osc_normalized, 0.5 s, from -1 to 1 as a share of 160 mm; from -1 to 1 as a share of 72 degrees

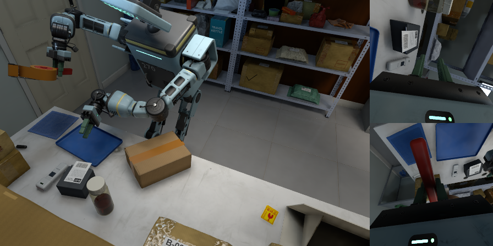R 490 -327 1095, 46 7 -89, -18 98 -1, 22. L 628 -5 960, 87 41 -26, 24 9 97, 32. Base. Camera 1020 791 1729, -63 -40 -67, -56 83 2

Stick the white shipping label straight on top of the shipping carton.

[0.000, 0.000, 0.000, 0.000, 0.000, 0.000, 1.00, 0.118, 0.044, -0.581, 0.000, 0.000, 0.000, 0.43, 0.001, -0.002, 0.000]
